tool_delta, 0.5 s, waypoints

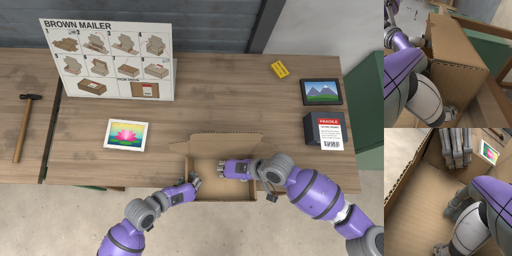R 141 916 108, 2 100 0, -98 2 17, 46, tips 15 16 124, 21 78 125, 4 77 125, -13 78 122. L -13 902 92, 15 75 64, -99 15 5, 17, tips 13 -32 123, 21 -65 125, 4 -64 124, -12 -61 122. Base. Camera 1784, 0 95 30, 100 0 0

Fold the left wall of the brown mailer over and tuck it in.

R500496514504500500499t500501500i501498501m501501500 L508505516502500501486t504486496i500512497m501502500r500501499 B501500500
